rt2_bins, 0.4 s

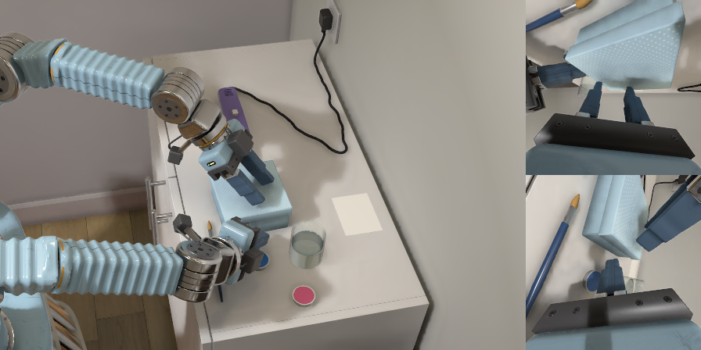R 578 -281 37, 70 49 -53, 43 30 85, 0. L 608 -211 82, 50 -45 -74, 67 74 0, 41. Camera 205 -1051 1107, 30 62 -73, 92 -39 5

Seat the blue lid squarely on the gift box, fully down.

0 94 105 170 128 128 130 146 128 183 147 128 128 117 17
